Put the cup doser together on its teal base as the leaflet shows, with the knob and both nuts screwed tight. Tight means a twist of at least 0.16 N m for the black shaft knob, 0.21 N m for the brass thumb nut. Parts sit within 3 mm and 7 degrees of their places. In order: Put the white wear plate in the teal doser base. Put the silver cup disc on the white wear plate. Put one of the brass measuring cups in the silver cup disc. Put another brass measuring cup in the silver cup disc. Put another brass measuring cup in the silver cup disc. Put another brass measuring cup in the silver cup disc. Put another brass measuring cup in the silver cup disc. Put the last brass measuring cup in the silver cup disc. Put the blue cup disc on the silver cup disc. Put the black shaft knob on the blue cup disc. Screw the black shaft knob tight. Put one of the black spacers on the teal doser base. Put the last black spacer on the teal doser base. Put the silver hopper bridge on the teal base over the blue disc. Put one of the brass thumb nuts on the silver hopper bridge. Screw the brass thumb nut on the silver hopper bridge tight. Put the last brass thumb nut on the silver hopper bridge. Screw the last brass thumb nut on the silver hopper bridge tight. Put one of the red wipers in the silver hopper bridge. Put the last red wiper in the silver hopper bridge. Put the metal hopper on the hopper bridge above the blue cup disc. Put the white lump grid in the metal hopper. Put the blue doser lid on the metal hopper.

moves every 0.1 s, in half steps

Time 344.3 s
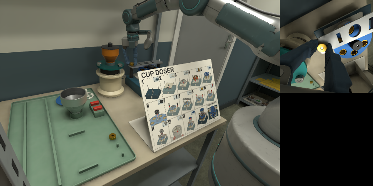C530 R500583473510599498595489471026e553494404

R500498488498578500500
R499498490498564501500
R499498492500558500500
R498498492500554500500
R497500492500550500500
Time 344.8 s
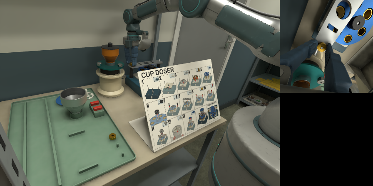C530 R499583471508599493571489430027e553496405

R500500494500530500500
R503500497500510500500
hold
R504498498500500500500
hold
R503498497500502500500
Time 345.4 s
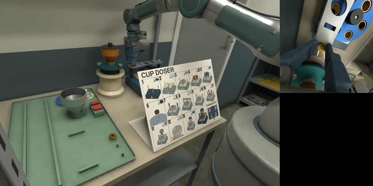C530 R499583471507599492564489424026e554496405

R503498497500512500500
R501498496500524500500
R499498494500536500500
R497498493500544500500
R500500496500532500500
